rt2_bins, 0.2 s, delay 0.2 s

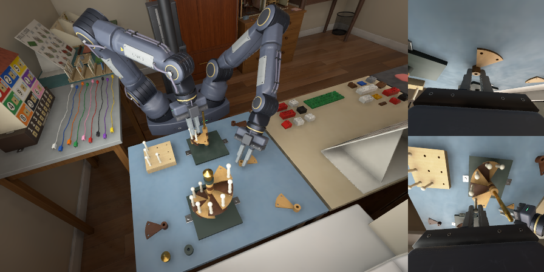R 443 -45 891, 16 3 -99, -17 99 0, 9. L 544 94 761, 32 -51 -80, 85 53 0, 18. Base. Camera 919 -126 1363, -67 16 -72, 32 94 -9

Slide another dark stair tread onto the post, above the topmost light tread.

0 128 128 128 128 128 128 255 128 128 138 128 128 128 255 128 128 128
